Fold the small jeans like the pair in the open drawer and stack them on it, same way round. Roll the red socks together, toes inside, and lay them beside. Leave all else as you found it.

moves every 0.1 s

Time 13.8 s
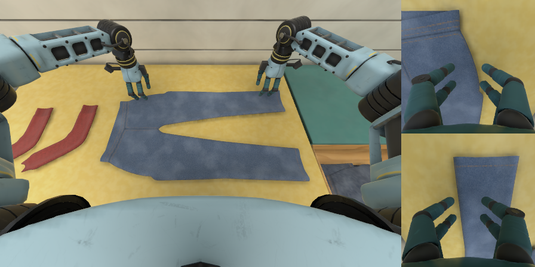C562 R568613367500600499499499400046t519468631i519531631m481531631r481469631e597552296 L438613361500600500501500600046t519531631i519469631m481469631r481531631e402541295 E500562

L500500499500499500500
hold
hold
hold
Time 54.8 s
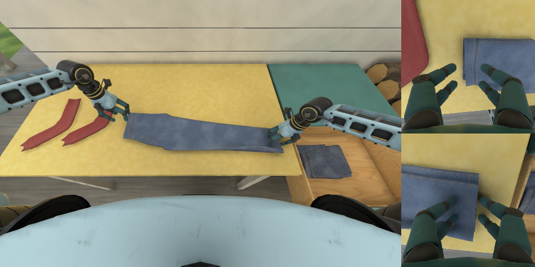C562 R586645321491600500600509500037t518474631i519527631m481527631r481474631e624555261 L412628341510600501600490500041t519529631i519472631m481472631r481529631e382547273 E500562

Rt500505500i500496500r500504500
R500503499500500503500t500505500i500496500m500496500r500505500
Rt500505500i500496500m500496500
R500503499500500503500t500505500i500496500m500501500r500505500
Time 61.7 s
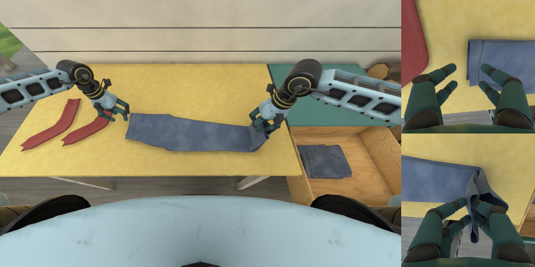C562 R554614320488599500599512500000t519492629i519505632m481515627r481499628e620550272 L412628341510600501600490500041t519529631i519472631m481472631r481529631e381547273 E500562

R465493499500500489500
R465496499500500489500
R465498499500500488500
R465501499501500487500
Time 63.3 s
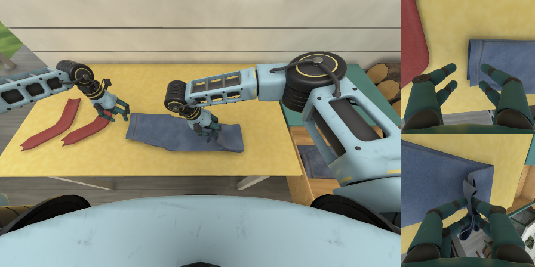C562 R510625320550587500587450500000t519492629i519506632m481516628r481500628e556552307 L413628341510599501600490500041t519529631i519472631m481472631r481529631e382547272 E500562

R481518499501500492500m500468481e456505494 L501499499
R484517499501500493500e460506493
R486515499501500494500
R489513499500499495500
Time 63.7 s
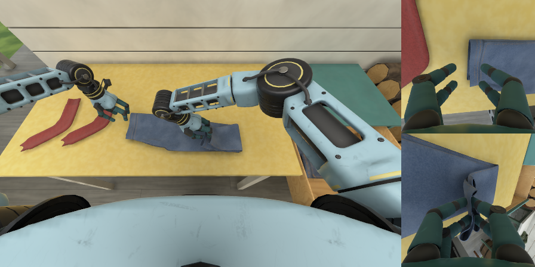C562 R505630320558582500582442500000t519492629i519506632m481516628r481500628e543554305 L413628341510599501600490500041t519529631i519472631m481472631r481529631e382547272 E500562

R491512499500499496500
R493509499501500497500
R495507498501500497500
hold
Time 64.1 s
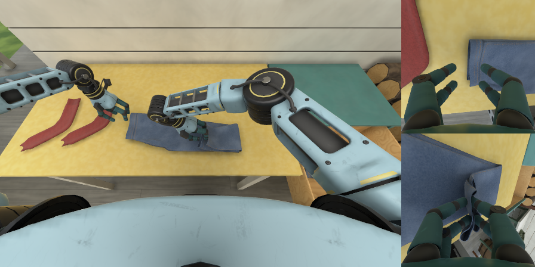C562 R502633320561579500579439500000t519492629i519506632m481516628r481500628e536558303 L413628341510600501600490500041t519529631i519472631m481472631r481529631e382547272 E500562

hold
R501500499
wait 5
R502500499
hold
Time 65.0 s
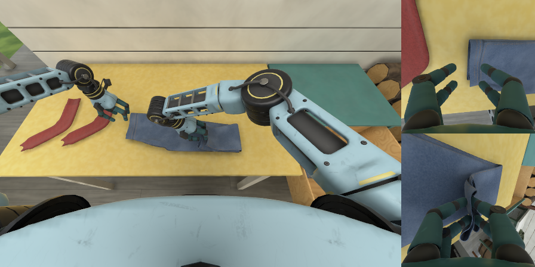C562 R502634320562579500579438500000t519492629i519506632m481516628r481500628e536558302 L413628341510599501599490500041t519529631i519472631m481472631r481529631e382547272 E500562

hold
hold
hold
R499502499500500499500
R498506499500500498500
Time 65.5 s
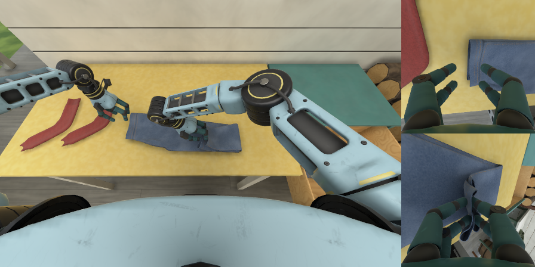C562 R502634320562579500579438500000t519492629i519506632m481516628r481500628e535558302 L413628341510599501600490500041t519529631i519472631m481472631r481529631e382547272 E500562

R497510499500500496500
R497511499500500496500
R497511499500500496500
R497509499501500497500
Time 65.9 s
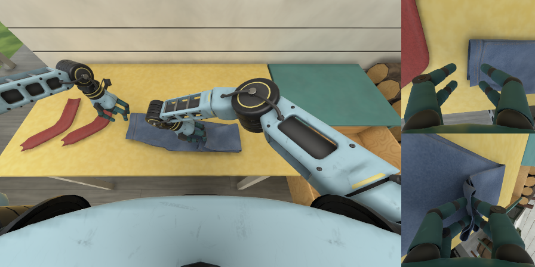C562 R501638320565576500576435500000t519492629i519506632m481516628r481500628e531562299 L413628341510599501600490500041t519529631i519472631m481472631r481529631e382547272 E500562

R498507499
R499503499501499499500
hold
hold
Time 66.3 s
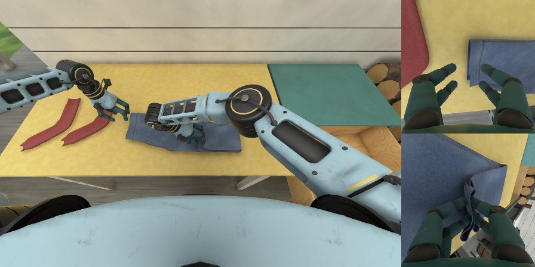C562 R500639320567574501574433500000t519492629i519506632m481516628r481500628e528564297 L413628341510599501600490500041t519529631i519472631m481472631r481529631e382547272 E500562

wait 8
Rt500522487i500461468m500469483r500530475
Rt500511494i500477483m500480492r500515489
Rt500494500i500503496m500498500r500490500
Rt500485503i500516499m500507503r500478503
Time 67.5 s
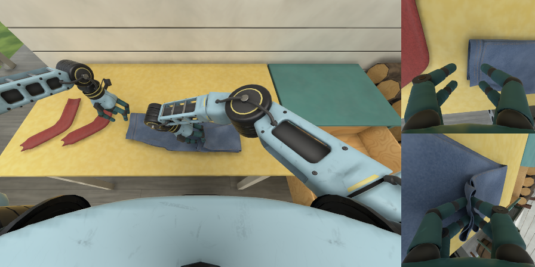C562 R500639320567574501574433500002t519490628i519508630m481515628r481495628e528564298 L413628341510599501599490500041t519529631i519472631m481472631r481529631e382547272 E500562

Rt500483504i500518500m500509504r500476503
Ri500515501m500509503r500483502
Rt500496501i500506501m500504501r500493501
Rt500500499i500501500m500501500r500499500
Rt500501499
hold
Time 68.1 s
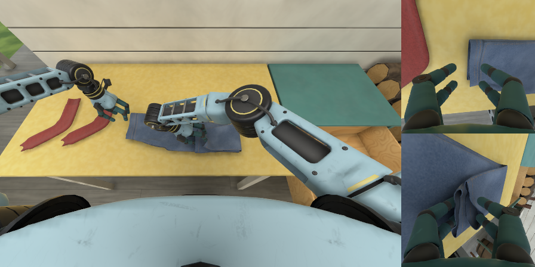C562 R500639320567574501574433500030t519477631i519523631m481523631r481476631e528564298 L413628341510599501599490500041t519529631i519472631m481472631r481529631e382547272 E500562

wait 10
R498499499500500502500t500490500i500510500m500510499r500491500
R494499499500500504500t500481500i500520500m500520499r500481500
R489498499500500507500t500483500i500518500m500518500
R485498499500500510500t500489500
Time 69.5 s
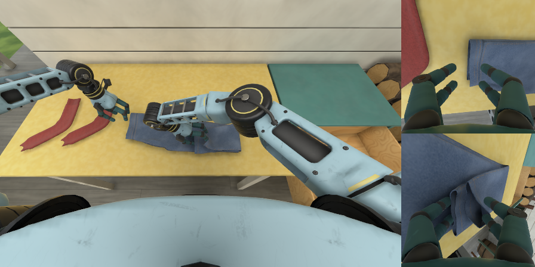C562 R498639320564577501577436500059t519463631i519538631m481538631r481464631e528563298 L413628341510599501600490500041t519529631i519472631m481472631r481529631e382547272 E500562

R485497499500500513500t500492500r500491500
R487496499500500515500t500493500r500492500
R492492499500500516500t500494500r500492500
R497489498500500517500t500496500
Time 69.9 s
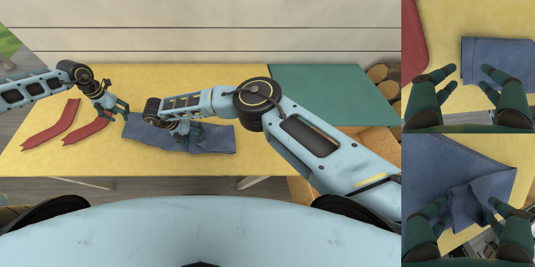C562 R493638320552586501586448500071t519455631i519543631m481542631r481456631e533560301 L413628341510599501599490500041t519529631i519472631m481472631r481529631e382547272 E500562

R500485497500500517500t500499500r500499500
R501484496499500517500t500504500i500494500m500495500r500506500
R502486496499500517500t500512500i500484499m500484499r500517499
R503490496499500516500t500504500i500494500m500495500r500505500
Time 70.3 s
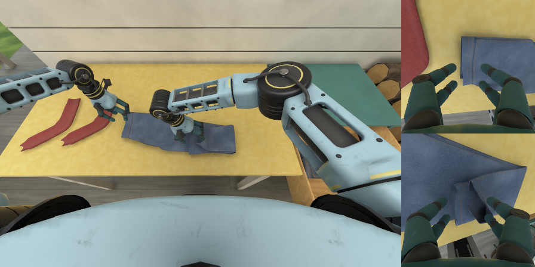C562 R492634319536593501593464500067t519457631i519540631m481540631r481457631e545556305 L413628341510599501599490500041t519529631i519472631m481472631r481529631e382547272 E500562

R506494496499501516500t500498500i500506500m500505500r500497500
R509497496499501516500
R515498496500500517500m500507500
R519499496500500517500
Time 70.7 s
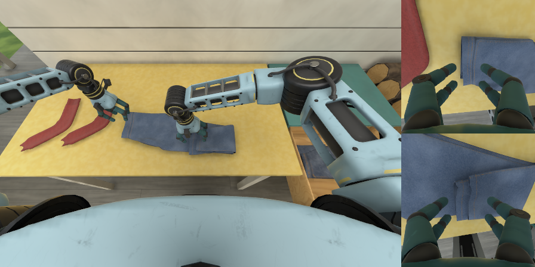C562 R494632318515599501599485500068t519457631i519542631m481541631r481458631e558554307 L413628341510599501599490500041t519529631i519472631m481472631r481529631e382547272 E500562

R522499496500500515500
R521499496499500513500
R518499496499500510500
R513500497499500508500
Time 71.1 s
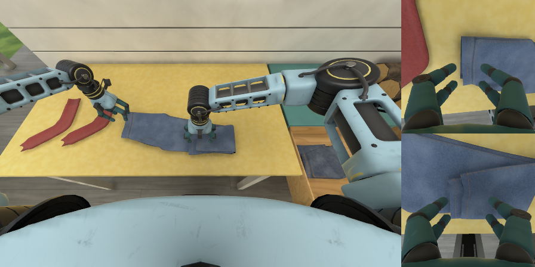C562 R500632317499600501600501500069t519457631i519543631m481542631r481458631e573554306 L412628341510599501599490500041t519529631i519472631m481472631r481529631e381547272 E500562

R509500498
hold
hold
hold
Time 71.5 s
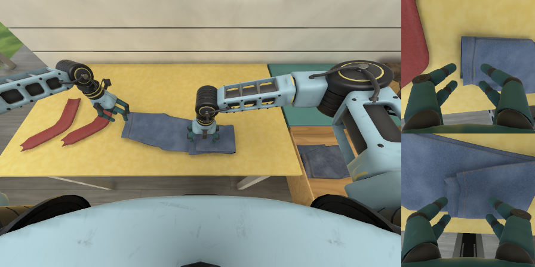C562 R502632317495600500600505500069t519457631i519543631m481542631r481458631e577555305 L412628341510599501599490500041t519529631i519472631m481472631r481529631e382547272 E500562

R505497499 L500500499
R510494499
R518489498 L499502500
R525484498 L498503500
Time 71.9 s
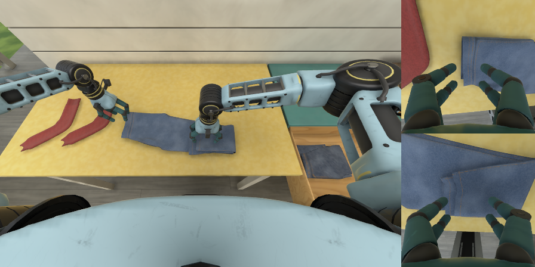C562 R506630317495600500600505500069t519457631i519543631m481542631r481458631e580554304 L412628341510599501599490500041t519529631i519472631m481472631r481529631e382547272 E500562

R534480497500500499500 L497504500
R541477496 L497505500
R547476496 L497505500
R551476496500500499500 L497505500
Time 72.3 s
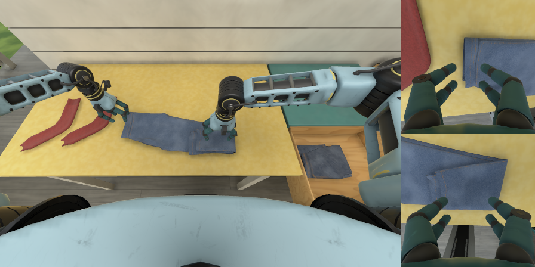C562 R519623316495600501600505500069t519457631i519543631m481542631r481458631e592549299 L411630341510599501599490500041t519529631i519472631m481472631r481529631e382548273 E500562

R554479495500500498500 L498504500
R555481495 L499504500
R557483494 L499504500
R558484494499500498500 L499503500
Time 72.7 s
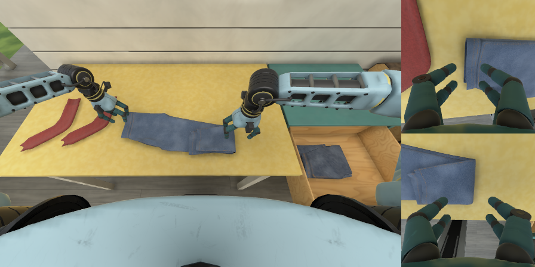C562 R537616315496600501600504500069t519457631i519543631m481542631r481458631e607546288 L410632342510599501599490500041t519529631i519472631m481472631r481529631e382549273 E500562

R559485493e537492455 L500503500
R560486493 L500503499
R561486493500500498500 L500503499
R563488492 L500502499
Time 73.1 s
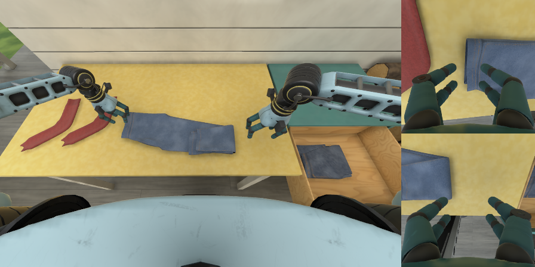C562 R557612313497600501600503500069t519457631i519543631m481542631r481458631e620544271 L409633342510599501599490500041t519529631i519472631m481472631r481529631e382549274 E500562

R565488492 L500502500
R566490491499500498500 L500502500
R566491491
R565493491 L500501499
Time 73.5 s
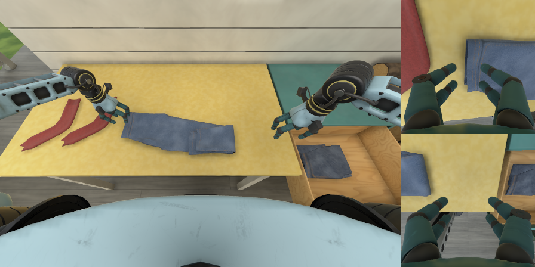C562 R576609311498600501600502500069t519457631i519543631m481542631r481458631e627547252 L409634342510600501600490500041t519529631i519472631m481472631r481529631e382550274 E500562

R559494492500500498500 L499501499
R551496492
R540497494
R529499496499500498500
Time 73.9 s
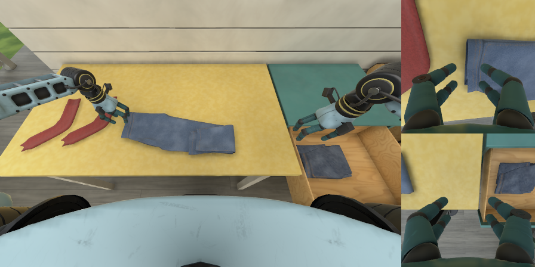C562 R595607308499600501600501500069t519457631i519543631m481542631r481458631e628549239 L409634342510600501600490500041t519529631i519472631m481472631r481529631e382550275 E500562

R517499497
hold
hold
R501500499
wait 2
